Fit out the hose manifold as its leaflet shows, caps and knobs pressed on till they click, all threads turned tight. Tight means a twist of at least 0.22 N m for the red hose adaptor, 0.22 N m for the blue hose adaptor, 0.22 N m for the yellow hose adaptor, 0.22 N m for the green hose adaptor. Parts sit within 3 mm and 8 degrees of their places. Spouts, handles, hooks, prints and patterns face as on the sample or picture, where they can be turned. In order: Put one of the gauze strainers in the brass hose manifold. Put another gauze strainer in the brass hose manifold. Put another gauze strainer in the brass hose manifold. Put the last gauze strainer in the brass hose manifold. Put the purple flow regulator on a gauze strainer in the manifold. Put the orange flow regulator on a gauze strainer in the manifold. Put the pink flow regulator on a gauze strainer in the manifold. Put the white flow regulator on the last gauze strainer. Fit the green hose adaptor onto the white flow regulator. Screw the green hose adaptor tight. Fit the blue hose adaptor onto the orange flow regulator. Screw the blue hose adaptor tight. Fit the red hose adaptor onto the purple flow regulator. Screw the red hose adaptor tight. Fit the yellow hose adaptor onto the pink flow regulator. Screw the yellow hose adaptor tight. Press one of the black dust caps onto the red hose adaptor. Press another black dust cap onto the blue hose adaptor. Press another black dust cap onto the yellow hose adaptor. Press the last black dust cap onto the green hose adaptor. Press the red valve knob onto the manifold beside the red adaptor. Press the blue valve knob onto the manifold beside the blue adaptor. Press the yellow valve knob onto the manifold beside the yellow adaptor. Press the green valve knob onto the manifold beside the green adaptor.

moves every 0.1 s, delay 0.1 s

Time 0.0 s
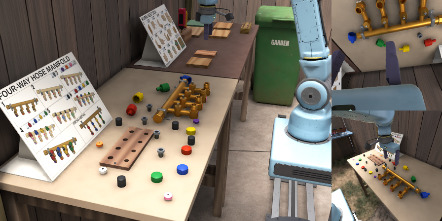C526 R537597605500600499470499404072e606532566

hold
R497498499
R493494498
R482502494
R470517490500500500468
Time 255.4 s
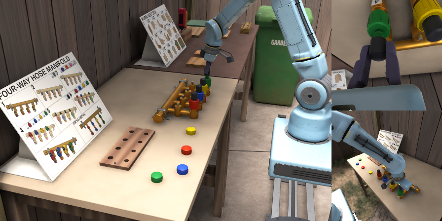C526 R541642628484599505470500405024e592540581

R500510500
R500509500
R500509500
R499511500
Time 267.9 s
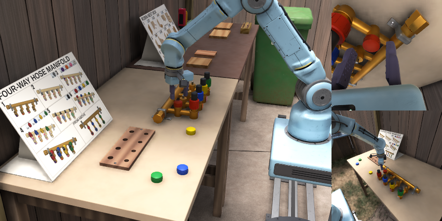C526 R505645567500600500417500444050e569548552

R501500445500489500500
R501502445500489500500
R501503446500489500500
R501505445500489500500
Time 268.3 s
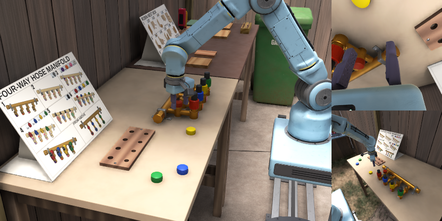C526 R505645543500600500427500431050e571547543

R502505444500489500500
R502505445500490500500
R501504446499490500500
R501505446499489500500
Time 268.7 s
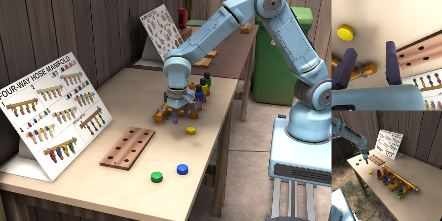C526 R506646522500600500438500422050e571548533

R502506445500489500500
R502507446500490500500
R502509446500489500500
R502513449500488500500
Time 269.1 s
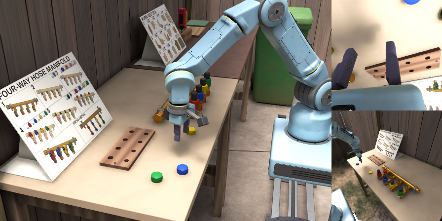C526 R507649495500600500453500412050e570553522

R502518453500488500500
R502519464499490500500
R501518480499493500500
R501512492
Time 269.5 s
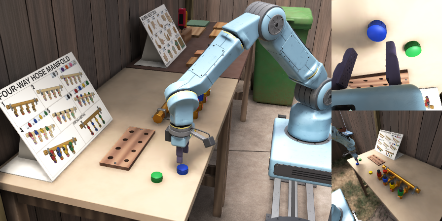C526 R508657477500600500468500405050e566560512

R500505498500499500500
R500501500
hold
hold
R500504501
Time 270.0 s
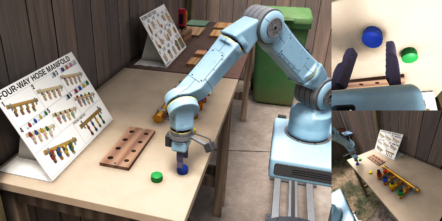C526 R508659476500600500470500405050e565562511

R501508502
R501512503
R501514504
R500514503
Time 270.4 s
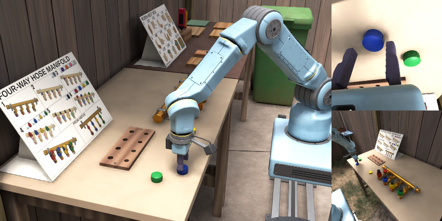C526 R509661477500600500470500405050e564563511

R501510502500500500472
R501505501
R500501501
R500500501
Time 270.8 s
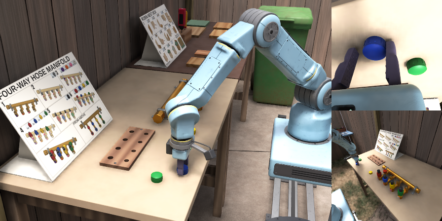C526 R509666478500600500470500405042e563565510

hold
hold
hold
hold
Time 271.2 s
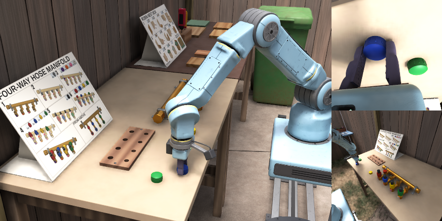C526 R509667478500600500470500405032e563564511

hold
R500493500
R500484501
R500471506
R500463513
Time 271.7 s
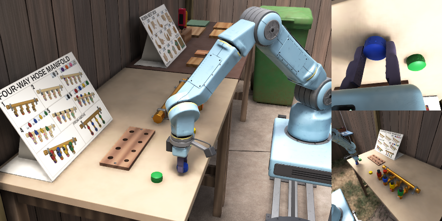C526 R509663478500600500470500405032e564563511

R501463527
R502468539
R502477547
R503484549
